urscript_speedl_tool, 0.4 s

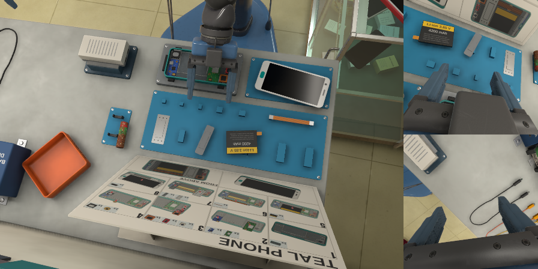R -500 574 421, 1 100 -10, -63 -7 -78, 94. L -49 721 290, -15 67 -72, -99 -12 9, 78. Base. Camera 1620, -9 96 26, 100 9 0

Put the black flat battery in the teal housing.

speedl(in_tool([0.000, 0.000, 0.000, 0.00, 0.00, 0.00]), a=5) # right
rq_move(0) # right
speedl(in_tool([0.114, -0.131, 0.120, 0.25, 0.04, 0.04]), a=5) # left
rq_move(44) # left
set_base([0.000, 0.000, 0.000])
